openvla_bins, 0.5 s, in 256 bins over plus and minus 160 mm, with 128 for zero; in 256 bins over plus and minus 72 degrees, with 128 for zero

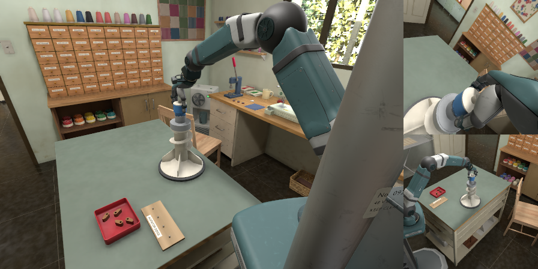R -99 -122 897, -2 89 46, -53 -40 74, 66, tips 15 6 124, 21 87 125, 4 87 125. Base. Camera 635, 2 -89 -46

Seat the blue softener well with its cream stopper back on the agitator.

130 106 116 128 128 128 172 128 128 128 128 128 128 128 128 128 128 128 128
